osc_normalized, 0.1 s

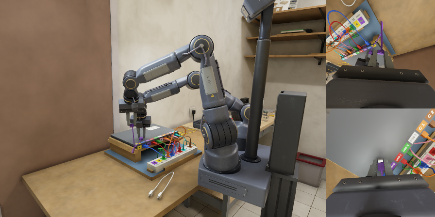R 542 111 141, 13 -23 -96, -88 -48 0, 19. L 470 272 267, 24 -26 -94, 69 72 -2, 19. Base. Camera -185 984 543, 54 -81 -21, -83 -56 2

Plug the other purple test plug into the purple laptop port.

[0.035, -0.013, 0.010, 0.011, 0.001, 0.140, 0.83, -0.061, -0.005, -0.034, -0.055, 0.025, 0.210, 1.00, 0.000, 0.000, 0.000]
